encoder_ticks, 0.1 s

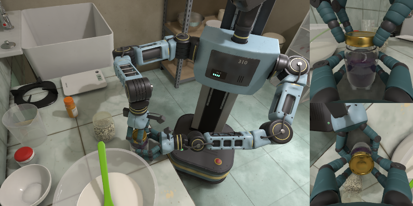R joints 85 51 -70 92 -93 106 -145, 509 -264 110, 0 0 -100, 100 9 0, 42, tips 18 -28 130, 19 30 131, -19 30 131, -19 -29 131. L joints 57 3 -83 73 25 -3 122, 508 -261 46, 36 -93 -12, -93 -36 0, 63, tips 19 39 130, 19 -41 131, -19 -40 131, -19 39 131. Torso joints 463. Camera 931 -73 731, -68 -22 -70, -35 94 4
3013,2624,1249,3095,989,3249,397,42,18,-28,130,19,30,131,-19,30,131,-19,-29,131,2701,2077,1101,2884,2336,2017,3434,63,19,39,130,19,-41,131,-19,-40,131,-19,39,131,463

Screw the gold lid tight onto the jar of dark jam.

3002,2626,1250,3095,984,3243,588,27,17,-6,123,22,-6,115,-16,-7,115,-16,6,117,2702,2075,1100,2880,2337,2020,3435,48,19,13,125,19,0,120,-19,0,119,-19,1,120,463
